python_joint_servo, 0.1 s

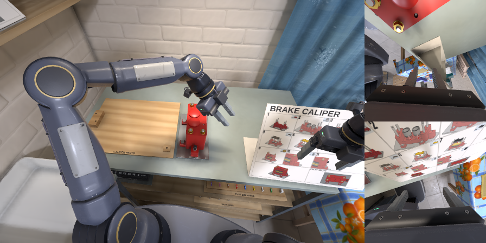R joints -62 -11 -62 106 -30 80 13, 340 -341 1023, 0 0 -100, -14 -99 0, 92. L joints 5 35 43 90 -1 55 93, 441 -68 1036, -9 -68 -73, 89 -38 25, 36. Torso joints 453. Base. Head 12 50. Camera 48 15 1462, 62 13 -77, 20 -98 0
right.servo_j([-1.079, -0.186, -1.090, 1.843, -0.526, 1.402, 0.230])
right.gripper.move(0.092)
left.servo_j([0.086, 0.618, 0.744, 1.570, -0.016, 0.960, 1.626])
left.gripper.move(0.036)
torso.move(0.453)
base.move(0.000, 0.000, 0.000)
head.move(0.203, 0.878)

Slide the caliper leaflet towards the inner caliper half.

left.servo_j([0.102, 0.651, 0.746, 1.560, 0.120, 0.878, 1.750])
